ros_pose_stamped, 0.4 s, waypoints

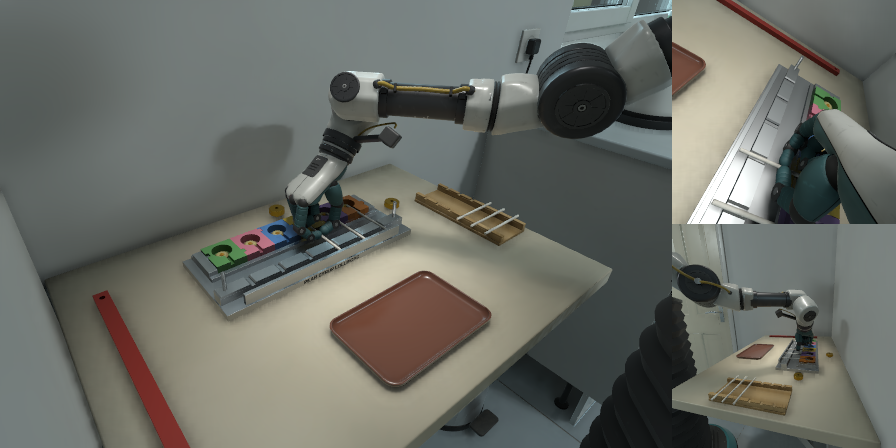R 589 -267 21, -10 12 -99, 74 67 1, 0, tips 17 37 106, 20 52 108, 6 44 64, -10 42 58, -22 41 52. Base. Camera 508 326 425, 8 -84 -53, -99 -10 2
pose: {position: {x: 0.5892, y: -0.2673, z: 0.0206}, orientation: {x: -0.403, y: -0.912, z: -0.034, w: 0.071}}
gripper: {position: 0.0000}
thumb: {thumb_x: 0.0173, thumb_y: 0.0373, thumb_z: 0.1058}
index: {index_x: 0.0196, index_y: 0.0517, index_z: 0.1078}
middle: {middle_x: 0.0064, middle_y: 0.0445, middle_z: 0.0641}
ring: {ring_x: -0.0097, ring_y: 0.0415, ring_z: 0.0579}
little: {little_x: -0.0218, little_y: 0.0413, little_z: 0.0519}
base: {forward: 0.0000, left: 0.0000, turn_left: 0.000}

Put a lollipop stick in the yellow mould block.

pose: {position: {x: 0.5894, y: -0.2678, z: 0.0190}, orientation: {x: -0.403, y: -0.912, z: -0.034, w: 0.071}}
thumb: {thumb_x: 0.0175, thumb_y: 0.0338, thumb_z: 0.1060}
index: {index_x: 0.0195, index_y: 0.0548, index_z: 0.1079}
middle: {middle_x: 0.0064, middle_y: 0.0440, middle_z: 0.0649}
ring: {ring_x: -0.0098, ring_y: 0.0416, ring_z: 0.0578}
little: {little_x: -0.0214, little_y: 0.0413, little_z: 0.0517}
base: {forward: -0.0005, left: -0.0005, turn_left: 0.000}
